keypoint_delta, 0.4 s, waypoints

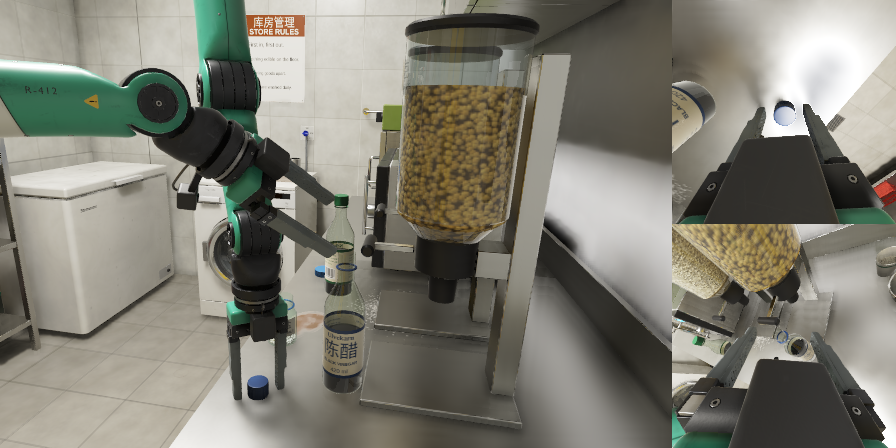R -10 145 529, 70 58 41, 5 54 -84, 80. L -106 415 553, 0 100 0, -91 0 -42, 54. Base. Camera 431, 1 27 96, 100 -3 0

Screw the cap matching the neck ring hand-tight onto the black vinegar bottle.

R500500500500500500500500500 L499500499538501518464500484 B500500500
